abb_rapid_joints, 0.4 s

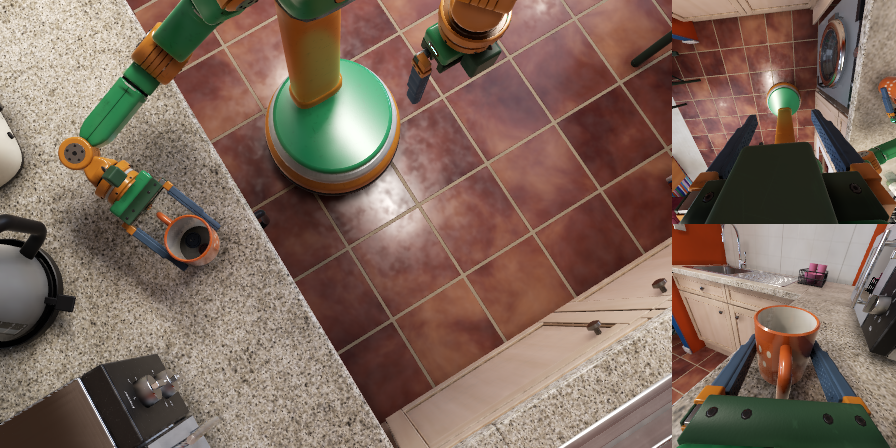R joints -17 33 66 60 106 -90 83, 294 -430 967, 91 35 -22, 36 -93 1, 70. L joints 147 -14 -126 44 -19 104 -131, 329 -32 1232, 0 0 -100, 0 -100 0, 80. Torso joints 868. Camera 511 -303 1972, -13 8 -99, 52 85 0
T_ROB_R: MoveAbsJ [-16.9,32.6,66.4,59.8,105.8,-90.4,83.3], vmax, fine, tool0;
T_ROB_R: g_MoveTo 70.1;
T_ROB_L: MoveAbsJ [146.7,-14.5,-125.7,44.1,-19.4,103.8,-131.5], vmax, fine, tool0;
T_ROB_L: g_MoveTo 80.0;
Set_torso [868.0];

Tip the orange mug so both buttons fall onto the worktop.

T_ROB_R: MoveAbsJ [-17.3,32.3,66.9,61.5,106.2,-90.4,85.0], vmax, fine, tool0;
T_ROB_R: g_MoveTo 60.0;
T_ROB_L: MoveAbsJ [146.8,-14.4,-125.7,44.4,-19.4,103.6,-131.4], vmax, fine, tool0;
